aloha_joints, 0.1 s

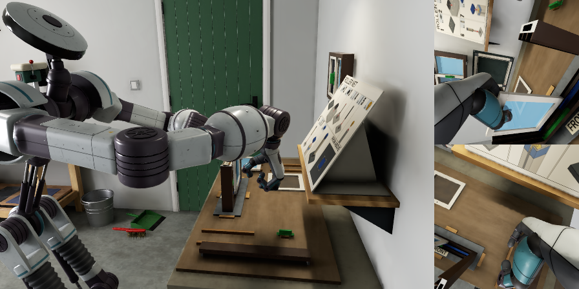R joints 106 20 -85 75 -86 88 -117, 737 65 196, -68 20 -71, 72 -2 -69, 21, tips 24 29 133, 25 87 135, 8 54 93. L joints 66 57 -52 129 10 -104 28, 642 360 201, 10 70 -71, -100 8 -6, 0, tips 22 -48 152, 30 -65 154, 5 -66 153. Torso joints 489. Base. Camera 805 -997 653, -17 94 -28, 99 17 -4
[1.158, 0.991, -0.911, 2.255, 0.178, -1.823, 0.490, 0.00, 0.022, -0.048, 0.152, 0.030, -0.065, 0.154, 0.005, -0.066, 0.153, 1.851, 0.342, -1.492, 1.304, -1.499, 1.529, -2.045, 0.17, 0.024, 0.029, 0.133, 0.025, 0.087, 0.135, 0.008, 0.054, 0.093, 0.489, 0.000, 0.000, 0.000]

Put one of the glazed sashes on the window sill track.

[1.152, 1.001, -0.908, 2.255, 0.179, -1.812, 0.491, 0.00, 0.026, -0.077, 0.139, 0.029, -0.043, 0.143, 0.006, -0.056, 0.148, 1.851, 0.343, -1.492, 1.305, -1.499, 1.529, -2.044, 0.18, 0.024, 0.030, 0.133, 0.025, 0.087, 0.135, 0.008, 0.054, 0.093, 0.489, 0.000, 0.000, 0.000]
